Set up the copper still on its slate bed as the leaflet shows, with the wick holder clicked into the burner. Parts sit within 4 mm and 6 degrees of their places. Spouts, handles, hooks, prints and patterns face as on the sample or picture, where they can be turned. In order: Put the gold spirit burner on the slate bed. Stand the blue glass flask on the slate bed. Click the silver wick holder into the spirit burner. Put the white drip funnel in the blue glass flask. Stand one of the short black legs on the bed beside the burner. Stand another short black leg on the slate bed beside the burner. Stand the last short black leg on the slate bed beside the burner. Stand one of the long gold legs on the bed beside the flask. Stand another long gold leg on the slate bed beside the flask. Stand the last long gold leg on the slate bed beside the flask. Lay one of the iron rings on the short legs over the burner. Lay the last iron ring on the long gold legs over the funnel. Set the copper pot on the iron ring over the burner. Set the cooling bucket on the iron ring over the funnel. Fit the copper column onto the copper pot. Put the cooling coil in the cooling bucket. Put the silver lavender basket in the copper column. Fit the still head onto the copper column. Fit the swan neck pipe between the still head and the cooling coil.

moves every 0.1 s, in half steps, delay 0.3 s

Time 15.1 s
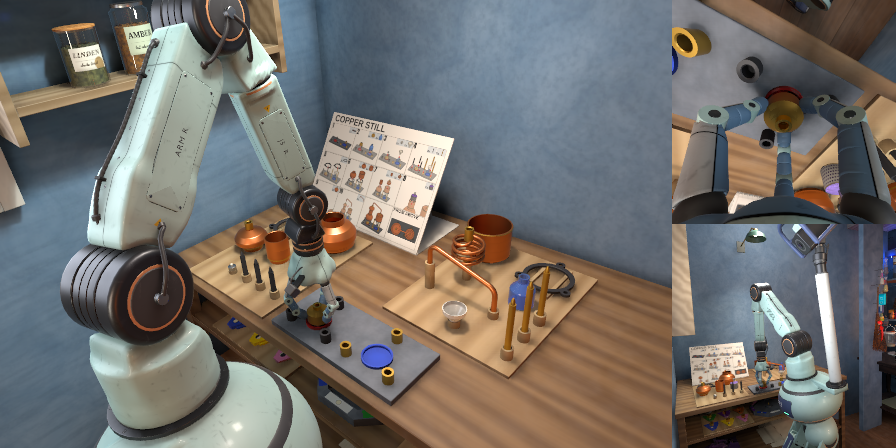C529 R478660449502600499435502576040t500471646i524514646m476514646e453516431

R500506500
hold
hold
Rt500505498i494496498m506496498
R500502500t500499500i499500500m501500500
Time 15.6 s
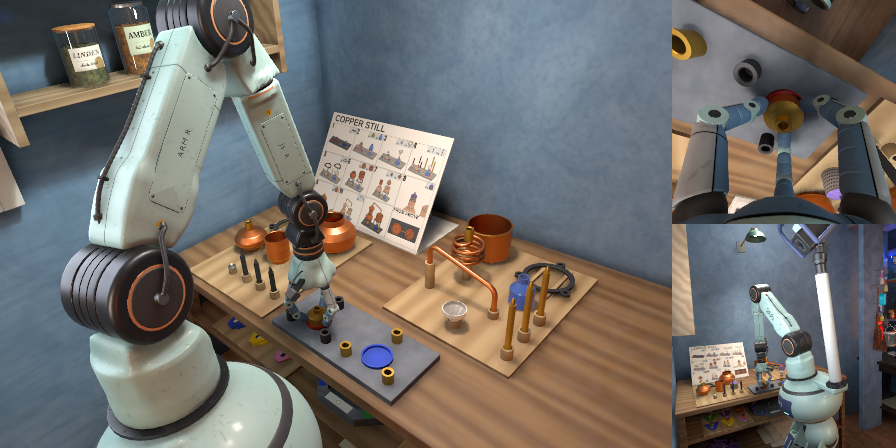C529 R478662449502600499435502576040t500472646i524514646m476514646e454518432

Rt500498500i502501500m498501500
Rt500496500i504502500m497502500
Rm497502500
hold
Rt500498500i502501500m498501500
hold
Ri502501500m498501500
hold
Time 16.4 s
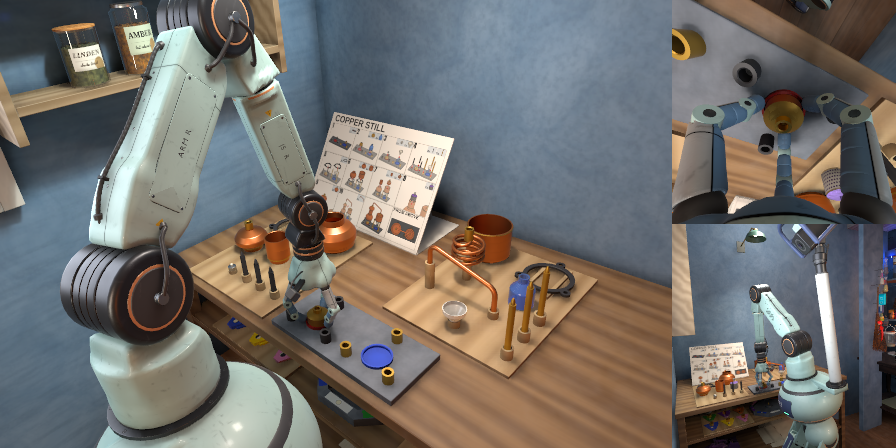C529 R478662449502600499435502576050t500466646i529516646m472517646e454518432

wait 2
R500490500
R500478500
R500468500
R500464500
R500468500
R500476500
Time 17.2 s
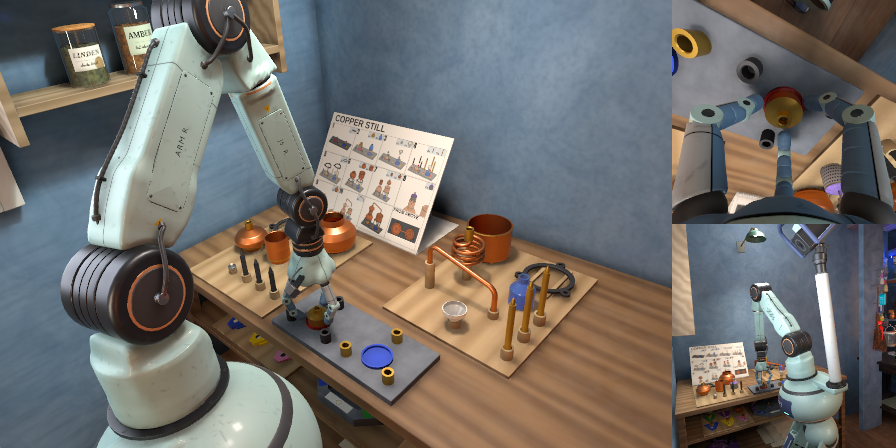C529 R478659449502600499435502576053t500466646i530517646m470518646e453516431

R500488500
hold
hold
R514492503t500504500i497498500m504497500
R530486504500504500500m508495500
